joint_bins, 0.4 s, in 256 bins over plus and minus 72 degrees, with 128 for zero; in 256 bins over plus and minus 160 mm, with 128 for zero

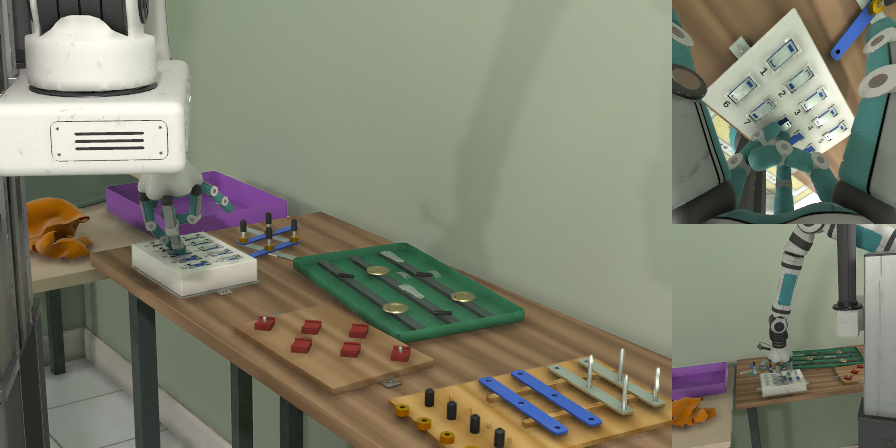R joints -85 56 105 146 -15 2, 140 510 65, 16 10 -98, 45 -89 -2, 95, tips 0 -126 122, 109 -35 132, -12 -17 94, -12 16 148, -13 -4 146. Torso joints 866. Camera 193 -1296 634, 11 95 -29, 99 -11 1

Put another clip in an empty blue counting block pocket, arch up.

127 129 128 119 128 122 151 128 128 128 128 128 128 128 128 128 128 128 128 128 128 128 128
